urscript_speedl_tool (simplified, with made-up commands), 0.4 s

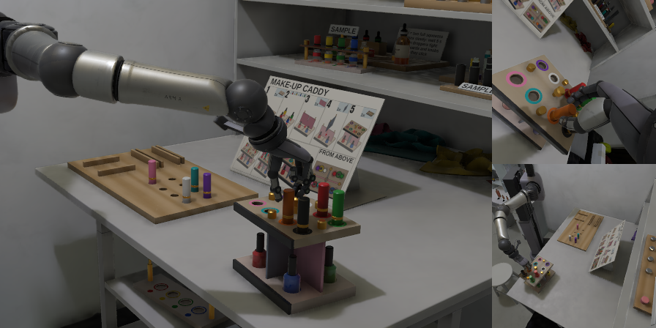R 81 374 1041, 0 100 3, 87 -2 50, 26, tips 12 20 104, 20 58 105, 5 59 105, -8 35 49. Base. Camera 1327, 1 30 96, 100 -2 0

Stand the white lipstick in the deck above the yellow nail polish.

speedl(in_tool([0.009, 0.002, -0.042, 0.00, 0.00, -0.01]), a=5)
rq_move(166)
set_thumb([0.002, 0.001, 0.000])
set_index([0.000, 0.003, 0.000])
set_middle([0.000, 0.004, 0.000])
set_ring([0.000, -0.002, 0.008])
set_base([0.000, 0.000, 0.000])
